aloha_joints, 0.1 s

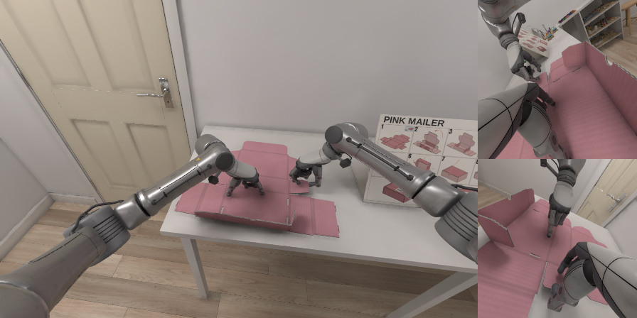R joints 56 36 -51 73 87 -70 -37, 696 -157 33, -14 -9 -99, 25 96 -12, 11, tips 17 35 120, 17 78 124, 6 47 80, -11 43 71. L joints 40 26 -39 91 63 -71 -29, 643 54 14, 1 0 -100, -22 97 0, 71, tips 9 8 133, 15 -111 134, 7 -47 79, -11 -44 70. Torso joints 787. Base. Camera 133 10 643, 74 10 -67, 13 -99 0
[0.704, 0.453, -0.685, 1.595, 1.103, -1.235, -0.510, 0.69, 0.009, 0.008, 0.133, 0.015, -0.111, 0.134, 0.007, -0.047, 0.079, -0.011, -0.044, 0.070, 0.971, 0.635, -0.898, 1.278, 1.525, -1.220, -0.646, 0.11, 0.017, 0.035, 0.120, 0.017, 0.078, 0.124, 0.006, 0.047, 0.080, -0.011, 0.043, 0.071, 0.787, 0.000, 0.000, 0.000]

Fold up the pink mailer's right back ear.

[0.692, 0.448, -0.689, 1.559, 1.117, -1.217, -0.548, 0.65, 0.009, 0.006, 0.134, 0.016, -0.109, 0.135, 0.007, -0.047, 0.079, -0.011, -0.044, 0.070, 0.794, 0.657, -0.708, 1.283, 1.669, -1.029, -0.908, 0.20, 0.015, 0.025, 0.122, 0.017, 0.078, 0.124, 0.006, 0.047, 0.080, -0.011, 0.043, 0.071, 0.786, 0.000, 0.000, 0.000]
